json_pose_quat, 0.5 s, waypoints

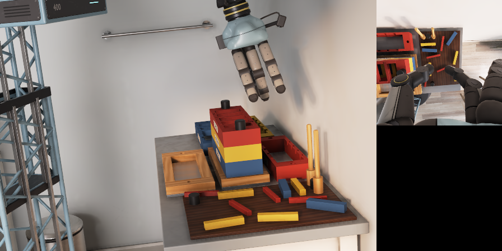R 734 -120 283, 24 2 -97, 32 -94 6, 26, tips 0 -25 176, 30 122 159, 0 23 178, -30 123 158. Base. Camera 1042 -1423 537, -35 91 -24, 94 33 -9
{"arm": {"position": [0.734, -0.120, 0.283], "rotation": [0.009, 0.979, 0.167, 0.120], "gripper": 0.026, "thumb": [0.000, -0.025, 0.176], "index": [0.030, 0.122, 0.159], "middle": [0.000, 0.023, 0.178], "ring": [-0.030, 0.123, 0.158]}, "base": [0.000, 0.000, 0.000]}

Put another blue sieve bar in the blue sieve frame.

{"arm": {"position": [0.848, -0.155, 0.210], "rotation": [0.045, 0.987, -0.078, 0.131], "gripper": 0.025, "index": [0.030, 0.125, 0.156], "ring": [-0.030, 0.126, 0.156]}}
